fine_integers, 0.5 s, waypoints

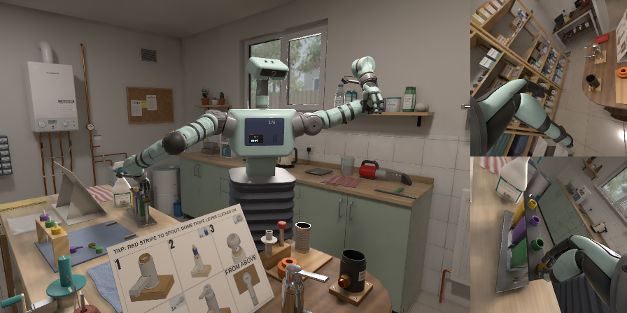R 16 -576 153, -1 0 -100, -97 26 1, 11, tips 10 27 104, 17 52 105, 3 51 104. L 318 370 560, 0 0 -100, -100 0 0, 81, tips 13 10 103, 18 -89 104, 3 -90 105. Base. Camera 1360 -246 571, -98 9 -17, 9 100 -1
1565,-57588,15264,19097,-24876,-92,1123,980,2731,10438,1714,5168,10533,337,5060,10388,31819,37049,55986,22202,-22206,60,8060,1270,1034,10331,1784,-8905,10426,343,-8954,10525,0,0,0

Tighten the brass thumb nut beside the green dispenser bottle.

1828,-57470,15876,21718,-22683,-81,3668,1370,1658,10474,1730,6085,10534,295,6883,10700,31919,36390,56127,22192,-22196,0,8060,1268,1034,10331,1784,-8905,10426,343,-8954,10525,9,3,4
